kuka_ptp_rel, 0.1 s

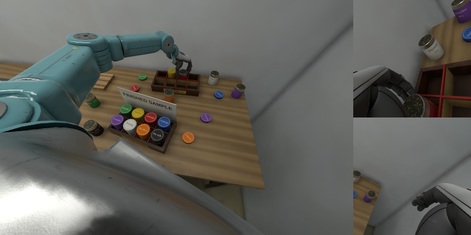R joints 120 31 -60 102 82 -114 66, 452 -137 455, 0 0 -100, 100 0 0, 96, tips 15 -12 123, 21 106 124, 4 106 125. L joints 86 44 -91 64 88 -41 -3, 659 316 71, 2 1 -100, -93 38 -2, 60, tips 15 -9 124, 21 -84 126, 4 -84 125. Torso joints 306. Base. Head 31 57. Camera 129 37 508, 47 29 -84, 52 -85 0

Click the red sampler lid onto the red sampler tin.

R: PTP_REL {A1 0.02, A2 0.02, A3 0.02, A4 0.06, A5 0.03, A6 -0.03, A7 0.05}
L: PTP_REL {A1 1.09, A2 0.84, A3 0.45, A4 1.27, A5 -0.01, A6 -1.44, A7 0.17}
L: GRIP(61.9)
L: SET_index({index_x 0.0, index_y -1.4, index_z 0.0})
L: SET_middle({middle_x 0.0, middle_y -1.3, middle_z 0.0})
